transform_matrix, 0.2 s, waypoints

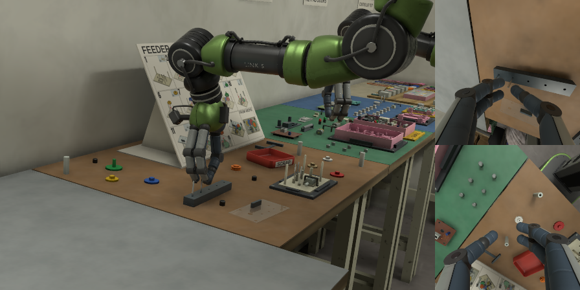R 404 -287 118, -1 0 -100, -71 71 0, 31, tips 0 -25 146, 12 23 147, -12 23 146. L 463 239 52, -19 29 -94, -3 -96 -29, 10, tips 0 14 146, 12 -13 146, -12 -13 147. Base. Camera -87 1169 391, 48 -84 -25, -86 -51 9
right matrix: -0.706 -0.708 -0.008 0.404 -0.708 0.706 -0.002 -0.287 0.007 0.005 -1.000 0.118; gripper: 0.031; thumb: 0.000 -0.025 0.146; index: 0.012 0.023 0.147; middle: -0.012 0.023 0.146
left matrix: 0.980 -0.033 -0.195 0.463 0.026 -0.956 0.291 0.239 -0.196 -0.291 -0.937 0.052; gripper: 0.010; thumb: 0.000 0.014 0.146; index: 0.012 -0.013 0.146; middle: -0.012 -0.013 0.147
base: 0.000 0.000 0.000

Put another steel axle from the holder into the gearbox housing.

right matrix: -0.706 -0.708 -0.009 0.404 -0.708 0.706 -0.002 -0.287 0.007 0.005 -1.000 0.118
left matrix: 0.981 -0.033 -0.193 0.464 0.025 -0.956 0.291 0.239 -0.194 -0.290 -0.937 0.048
